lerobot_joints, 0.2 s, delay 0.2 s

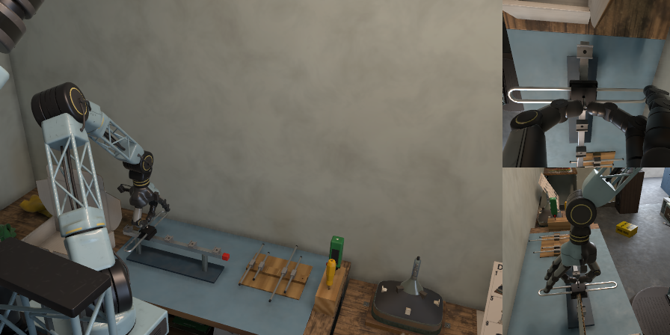R joints -56 39 -35 109 33 38 -5, 628 306 949, 7 1 -100, 99 11 7, 5, tips 0 -17 158, 30 105 171, 0 11 160, -30 105 171. Torso joints 538. Camera -643 -759 2048, 79 39 -47, 45 -89 2
{"j1.pos": -55.8, "j2.pos": 39.2, "j3.pos": -35.0, "j4.pos": 109.0, "j5.pos": 33.1, "j6.pos": 38.0, "j7.pos": -4.5, "grip.pos": 3, "thumb_x.pos": 0.0, "thumb_y.pos": -16.9, "thumb_z.pos": 157.7, "index_x.pos": 30.3, "index_y.pos": 105.4, "index_z.pos": 171.0, "middle_x.pos": 0.0, "middle_y.pos": 11.2, "middle_z.pos": 159.8, "ring_x.pos": -30.3, "ring_y.pos": 105.5, "ring_z.pos": 171.0, "t1.pos": 537.9}

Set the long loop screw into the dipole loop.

{"j1.pos": -55.7, "j2.pos": 39.1, "j3.pos": -34.7, "j4.pos": 109.1, "j5.pos": 33.2, "j6.pos": 37.7, "j7.pos": -4.8, "grip.pos": 0, "thumb_x.pos": 0.0, "thumb_y.pos": -14.8, "thumb_z.pos": 156.5, "index_x.pos": 30.3, "index_y.pos": 105.0, "index_z.pos": 171.2, "middle_x.pos": 0.0, "middle_y.pos": 8.1, "middle_z.pos": 157.9, "ring_x.pos": -30.3, "ring_y.pos": 105.5, "ring_z.pos": 170.6, "t1.pos": 538.0}
